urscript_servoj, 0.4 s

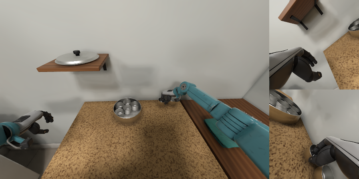R joints 75 27 -60 41 82 -50 -33, 704 -263 821, 3 2 -100, 83 56 4, 0, tips 15 39 125, 21 53 125, 4 54 126. L joints 54 97 -62 137 23 -49 80, 459 388 932, 30 4 -95, -95 -12 -30, 31, tips 15 -24 124, 21 -70 126, 4 -70 125. Torso joints 254. Base. Head -3 35. Camera 178 -4 1325, 81 -4 -58, -5 -100 0
servoj([1.3156, 0.4733, -1.0398, 0.7100, 1.4397, -0.8780, -0.5812]) # right
rq_move(255) # right
set_thumb([0.015, 0.039, 0.125]) # right
set_index([0.021, 0.053, 0.125]) # right
set_middle([0.004, 0.054, 0.126]) # right
servoj([0.9371, 1.6846, -1.0842, 2.3849, 0.4087, -0.8490, 1.3909]) # left
rq_move(173) # left
set_thumb([0.015, -0.024, 0.124]) # left
set_index([0.021, -0.070, 0.126]) # left
set_middle([0.004, -0.070, 0.125]) # left
set_torso([0.254])
set_base([0.000, 0.000, 0.0000])
set_head([-0.0495, 0.6181])

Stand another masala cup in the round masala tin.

servoj([1.3427, 0.5085, -1.0428, 0.7891, 1.4147, -0.9214, -0.5106]) # right
set_thumb([0.016, 0.052, 0.120]) # right
set_index([0.020, 0.045, 0.122]) # right
set_middle([0.004, 0.049, 0.124]) # right
rq_move(174) # left
set_index([0.021, -0.069, 0.126]) # left
set_middle([0.004, -0.069, 0.125]) # left
set_head([-0.0481, 0.6165])
